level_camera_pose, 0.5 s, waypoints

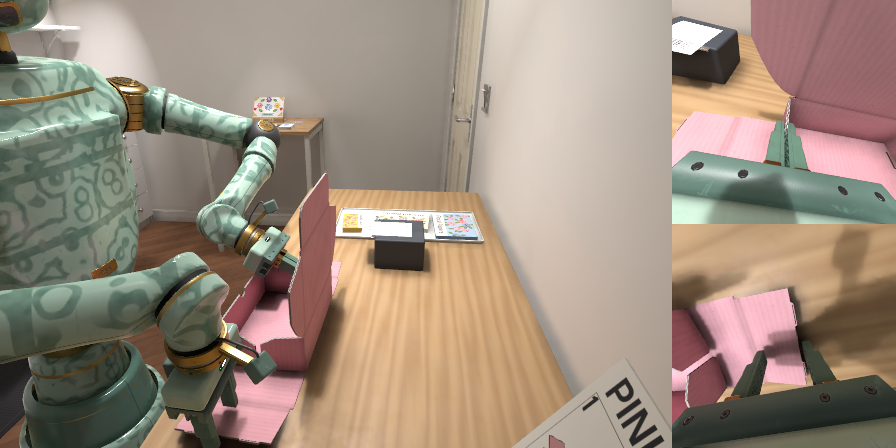R -165 449 395, 2 99 11, -18 11 -98, 50. L -65 424 716, 85 48 -19, -22 0 -98, 2. Base. Camera 474, -1 40 92, 100 3 0
R459612349502599511482511402050 L484606429585548481478500402002 B500500500

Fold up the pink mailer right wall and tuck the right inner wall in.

R460605354502599511482511402038 L484608429586548480478499402000
